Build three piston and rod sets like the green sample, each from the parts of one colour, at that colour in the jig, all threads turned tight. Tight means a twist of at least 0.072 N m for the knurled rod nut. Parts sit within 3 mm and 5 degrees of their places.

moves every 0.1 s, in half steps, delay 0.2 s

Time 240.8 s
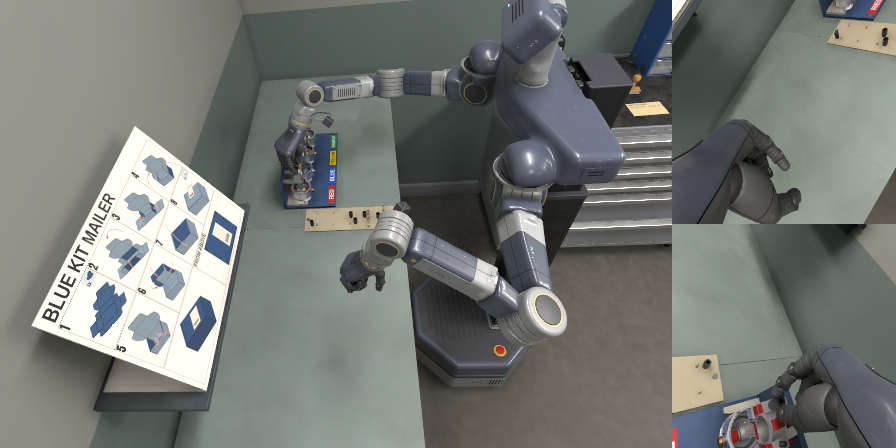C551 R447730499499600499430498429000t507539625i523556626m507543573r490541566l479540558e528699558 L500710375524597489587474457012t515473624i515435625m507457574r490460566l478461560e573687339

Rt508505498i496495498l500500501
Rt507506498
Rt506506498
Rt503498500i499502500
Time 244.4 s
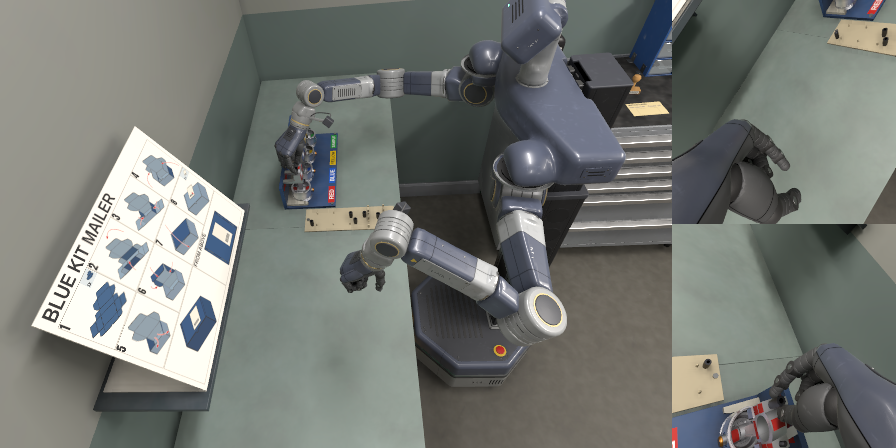C551 R447731499499600499430498429000t506540624i525555625m507544574r490541566l478540559e529699559 L500710375524597489587474457012t515473624i515435625m507457574r490460566l478461560e573687339

Rt507503499i496496498
Rt508503499i496496498
Rt508504499i495495498
Rt508505498i496495498
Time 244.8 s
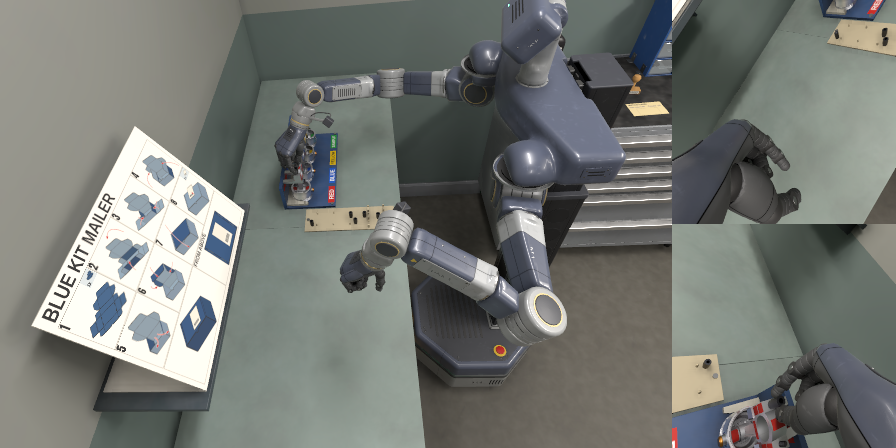C551 R447731499499600499430498429000t508538625i522557626m507544574r490541566l478540559e529699559 L500710375524597489587474457012t515473624i515435625m507457574r490460566l478461560e573687339

Rt507506498
hold
Rt502498500i499502500
Rt502495500i499505500
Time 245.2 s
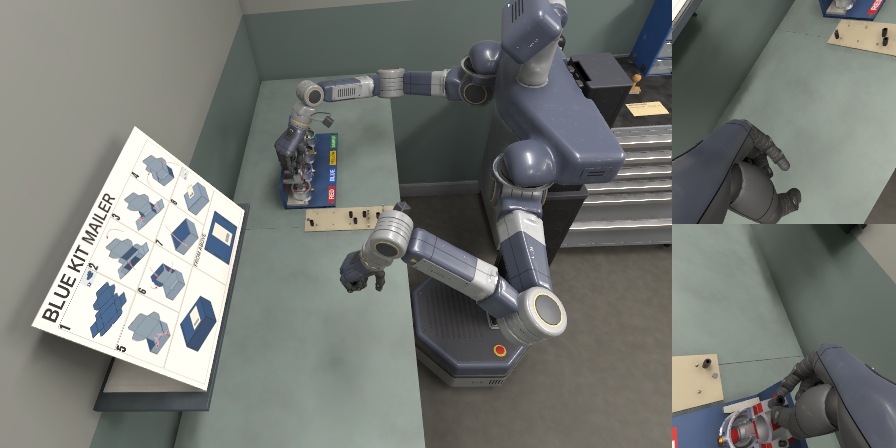C551 R447731499499600499430498429000t514536625i516559626m507544574r490541566l478540559e529699559 L500710375524597489587474457012t515473624i515435625m507457574r490460566l478461560e573687339

Rt500495500i500505500
Rt495497500i504502500
Rt490502500i509499500
Rt488505500i511495500
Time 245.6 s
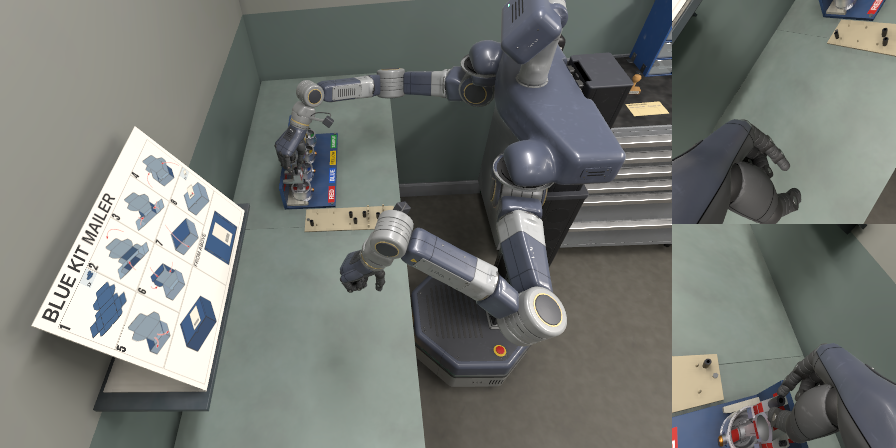C551 R447731499499600499430498429006t516532625i515563625m507544574r490541566l478540559e529699559 L500710375524597489587474457012t515473624i515435625m507457574r490460566l478461560e573687339

Rt492507500i508494500
Rt498507499i502493499
Rt504508499i497492498
Rt507508499i495492498
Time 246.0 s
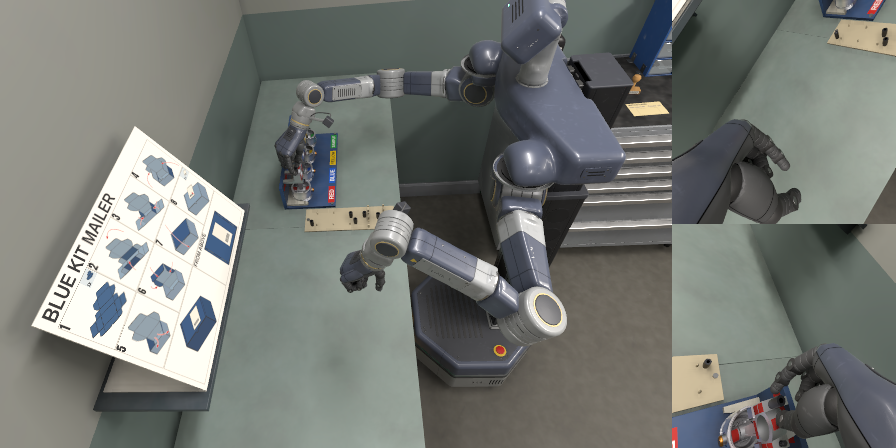C551 R447731499499600499430498429002t503535625i527560626m507544574r490541566l478540559e529699559 L500710375524597489587474457012t515473624i515435625m507457574r490460566l478461560e573687339

Rt507504500i497495499
Ri497496499
Rt506503499i497496498
Rt507503499
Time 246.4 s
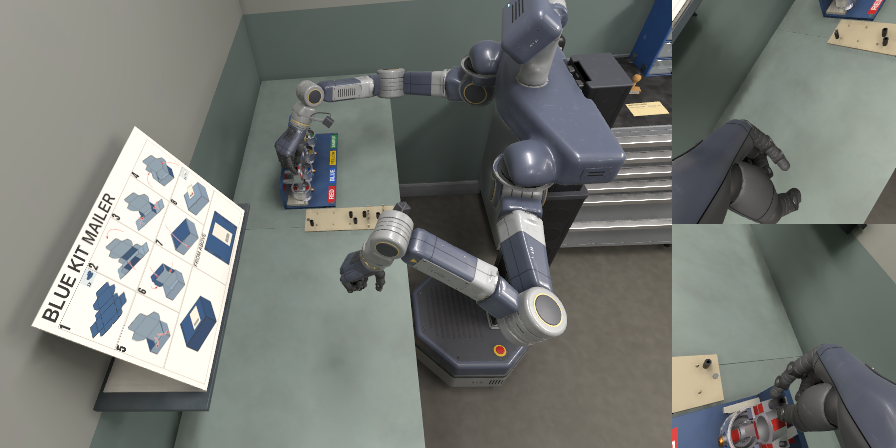C551 R447731499499600499430498429000t506540625i524555625m507544574r490541566l478540559e529699559 L500710375524597489587474457012t515473624i515435625m507457574r490460566l478461560e573687339

Rt507503499i496496498
Rt508504498i496496498
Rt508505498i495495498
Rt508506498
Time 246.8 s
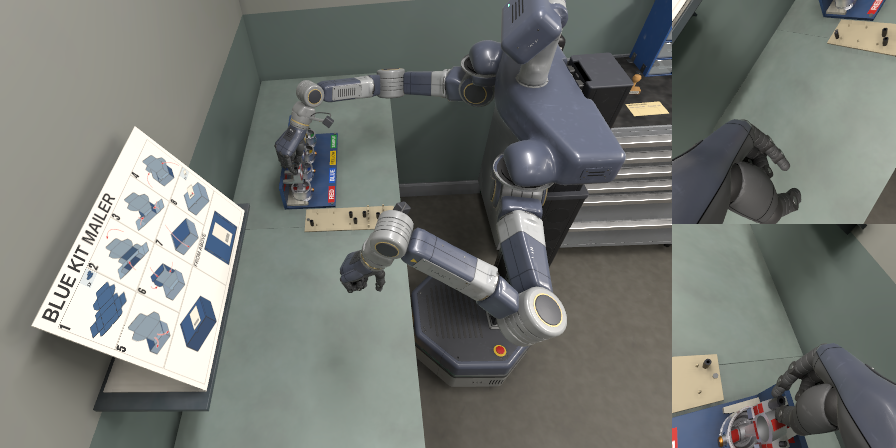C551 R447731499499600499430498429000t508538625i522557626m507544574r490541566l478540559e529699559 L500710375524597489587474457012t515473624i515435625m507457574r490460566l478461560e573687339

hold
Rt503499500i499501500
Rt502496500i499504500
Rt501495500i499505500
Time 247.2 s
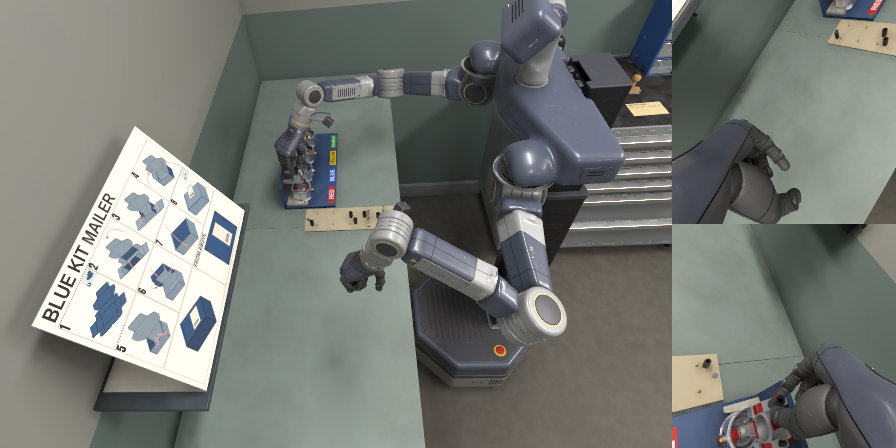C551 R447731499499600499430498429000t514536625i516559625m507544574r490541566l478540559e529699559 L500710375524597489587474457012t515473624i515435625m507457574r490460566l478461560e573687339

Rt498497500i503503500
Rt492500500i508500500
Rt488504500i511496500
Rt489506500i510495500
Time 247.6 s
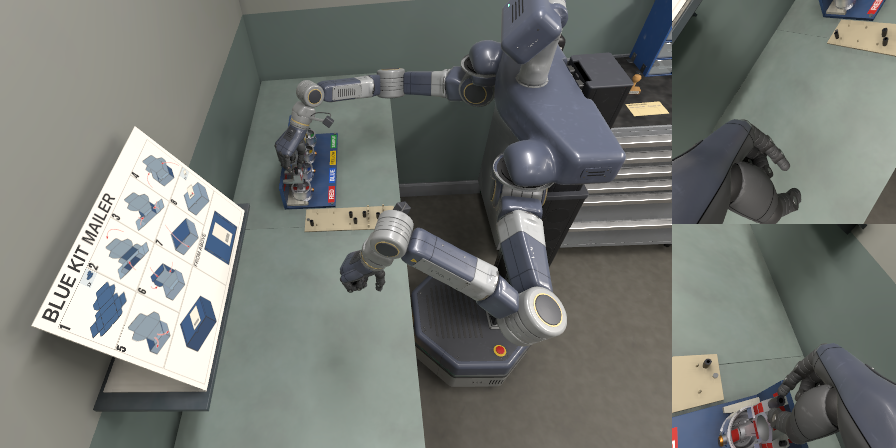C551 R447731499499600499430498429007t515531625i516563626m507544574r490541566l478540559e529699559 L500710375524597489587474457012t515473624i515435625m507457574r490460566l478461560e573687339

Rt495507499i504494499
Rt502508499i498493499
Rt506508499i495492498
Rt508505500
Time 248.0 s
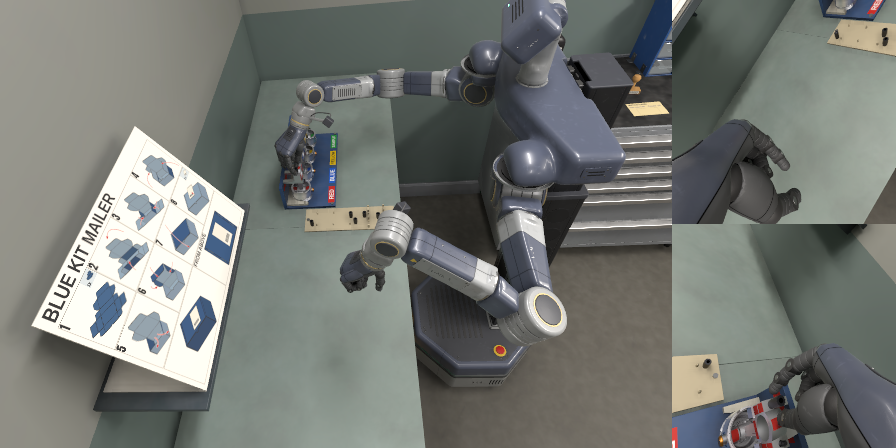C551 R447731499499600499430498429000t503536625i528558625m507544574r490541566l478540559e529699559 L500710375524597489587474457012t515473624i515435625m507457574r490460566l478461560e573687339

Ri497496499
hold
Rt507503499i497496498
Ri496496498
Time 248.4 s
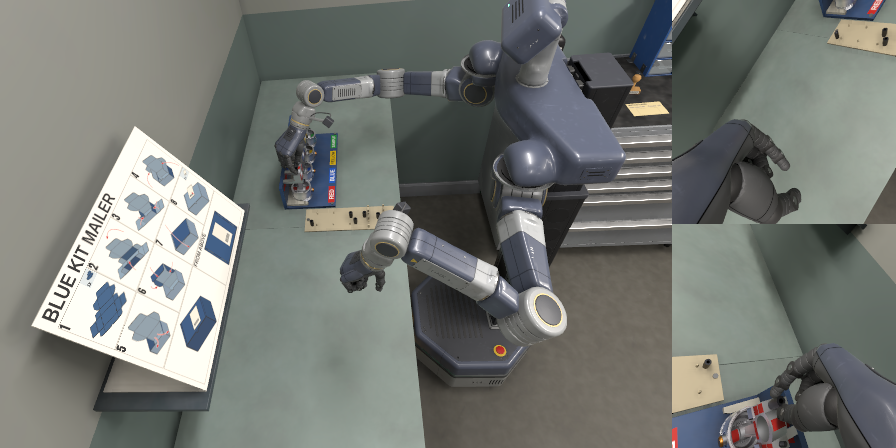C551 R447731499499600499430498429000t506540625i524556625m507544574r490541566l478540559e529699559 L500710375524597489587474457012t515473624i515435625m507457574r490460566l478461560e573687339

Rt508503498i496496497
Rt508504498i496495498
Rt508505498i496494498
Rt507506498
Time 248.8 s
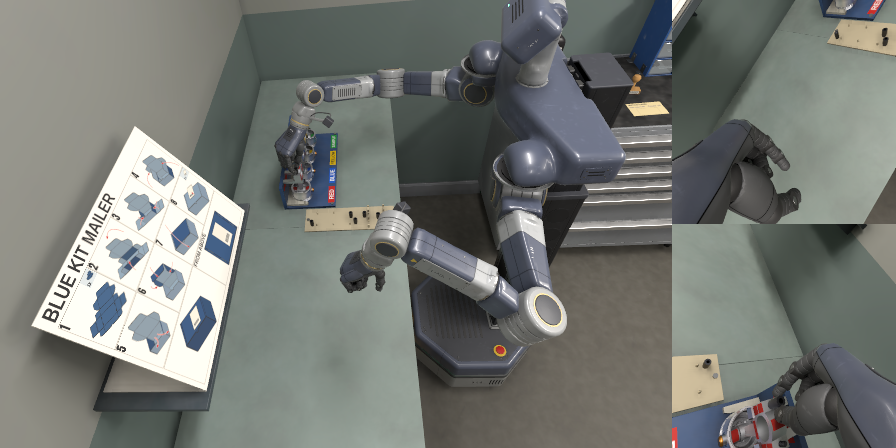C551 R447731499499600499430498429000t509537625i520558625m507544574r490541566l478540559e529699559 L500710375524597489587474457012t515473624i515435625m507457574r490460566l478461560e573687339

Rt503499500i498500500
Rt502497500i499503500
Rt502495500i500505500
Rt500496500i501504500
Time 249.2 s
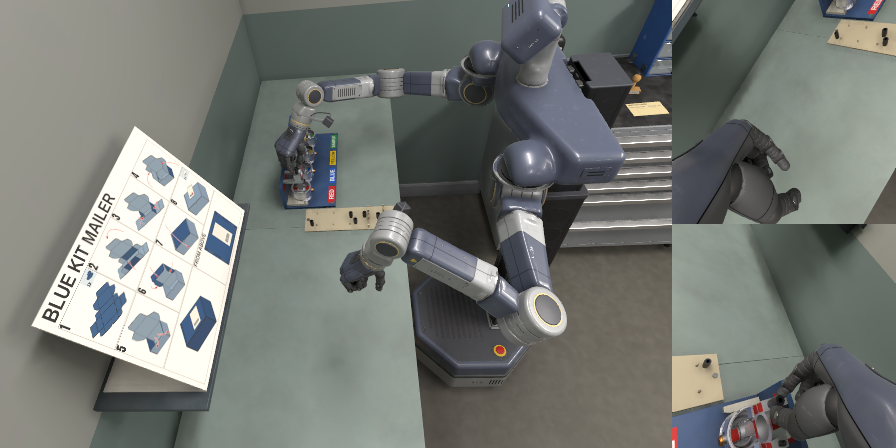C551 R447731499499600499430498429001t514535625i516559626m507544574r490541566l478540559e529699559 L500710375524597489587474457012t515473624i515435625m507457574r490460566l478461560e573687339

Rt494499500i506502500
R501500502t489503500i510498500
Rt488506500i511495500
Rt493507500i506494500
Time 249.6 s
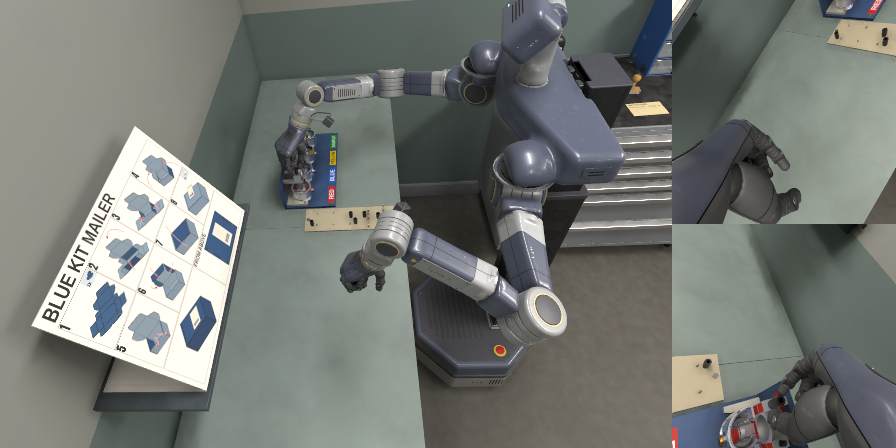C551 R447731499499600499430498429008t515531625i516564626m507544574r490541566l478540559e529699559 L500710375524597489587474457012t515473624i515435625m507457574r490460566l478461560e573687339

Rt500507500i501493499
Rt505508499i496492498
Rt507508499i496492498
Rt506504500i496495499
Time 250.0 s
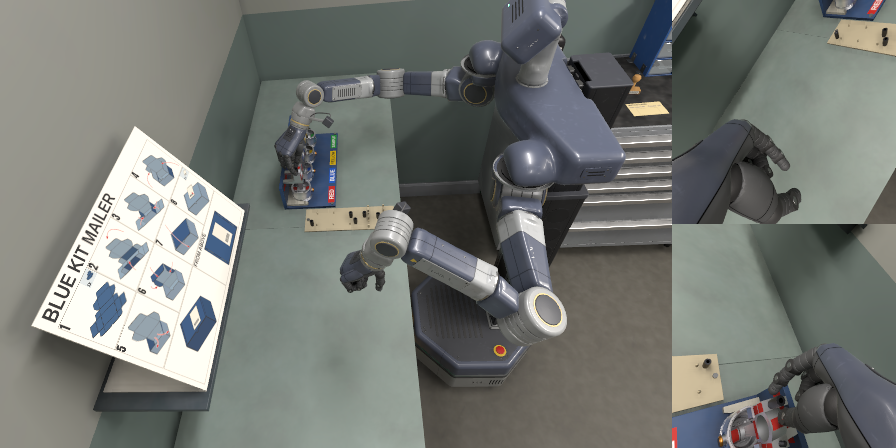C551 R447731499499600499430498429000t503538625i527557625m507544574r490541566l478540559e529699558 L500710375524597489587474457012t515473624i515435625m507457574r490460566l478461560e573687339

Rt506502500i497496499
Rt506502499i496496498
Rt507503499
Rt507504498i496496498
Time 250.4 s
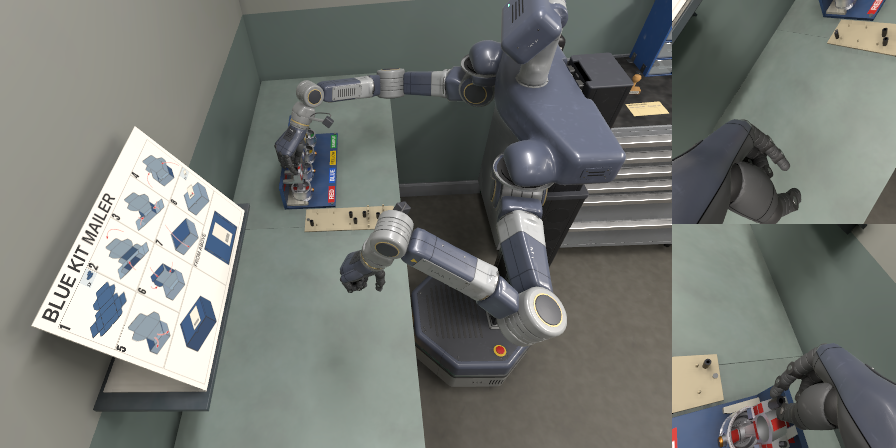C551 R447731499499600499430498429000t507540625i524556626m507544574r490541566l478540559e529699558 L500710375524597489587474457012t515473624i515435625m507457574r490460566l478461560e573687339

Rt508505498i496496498
Rt508505498i496495498
Rt507506498
Rt506507498
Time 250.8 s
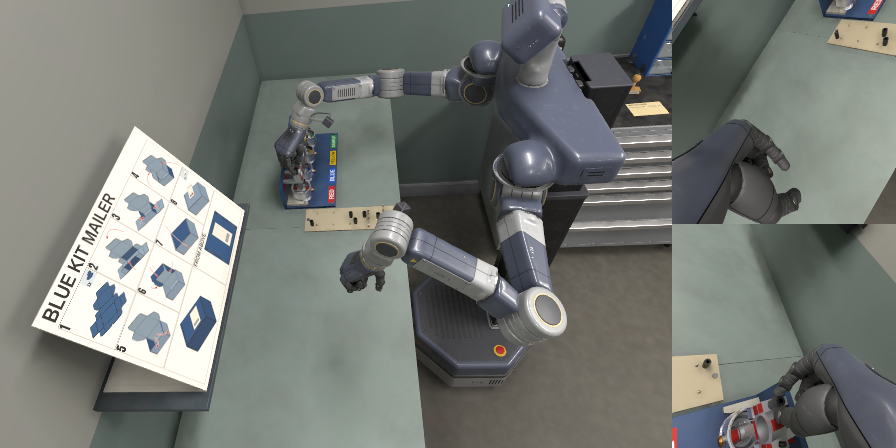C551 R447731499499600499430498429000t510537625i519558626m507544574r490541566l478540559e529699558 L500710375524597489587474457012t515473624i515435625m507457574r490460566l478461560e573687339

Rt503498500i499502500
Rt503495500i499505500
Rt501495500
Rt496497500i503503500
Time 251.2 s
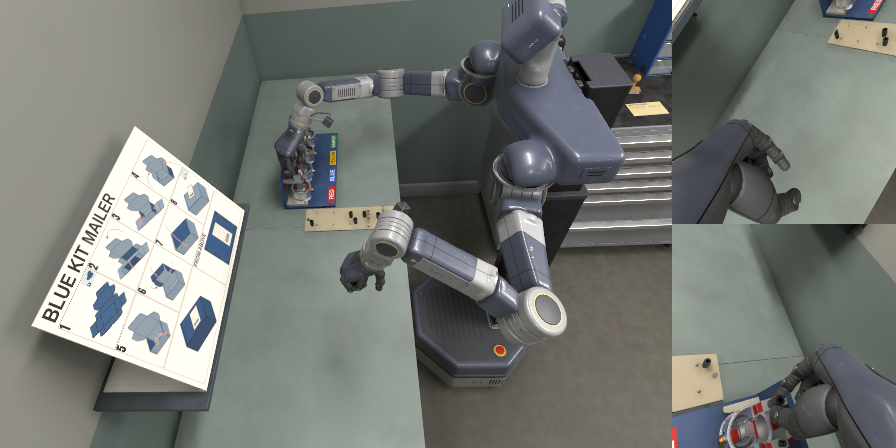C551 R447731499499600499430498429001t514535625i516559625m507544574r490541566l478540559e529699559 L500710375524597489587474457012t515473624i515435625m507457574r490460566l478461560e573687339

Rt490501500i508499500
Rt488505500i511496500
Rt491507500i509494500
Rt497507499i503494499
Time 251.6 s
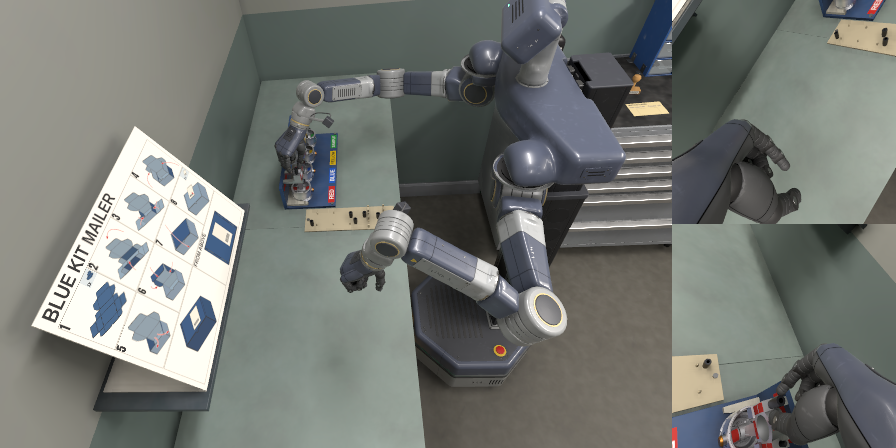C551 R447731499499600499430498429007t512531625i519563626m507544574r490541566l478540559e529699558 L500710375524597489587474457012t515473624i515435625m507457574r490460566l478461560e573687339

Rt503508499i498493499
Rt507508499i496492498
Rt507504500i496495499
hold
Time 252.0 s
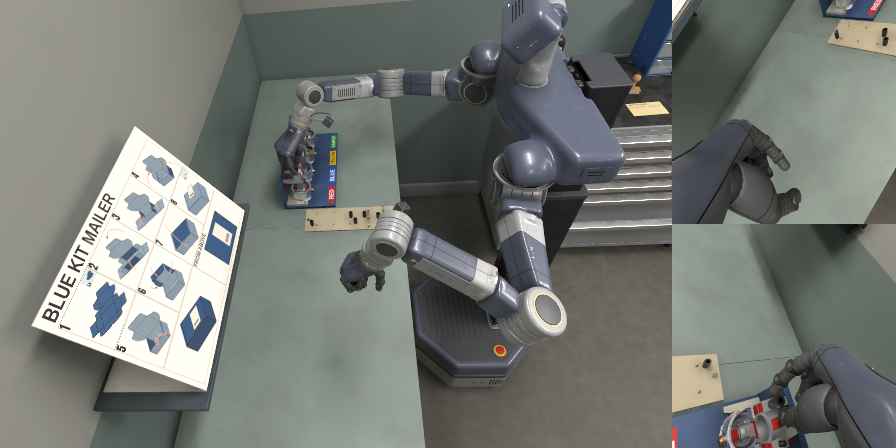C551 R447731499499600499430498429000t504539624i526556625m507544574r490541566l478540559e529699558 L500710375524597489587474457012t515473624i515435625m507457574r490460566l478461560e573687339

Rt506503499i497496498
Rt507503499i497496498
Rt507503499i496496498
Rt508504499i496496498
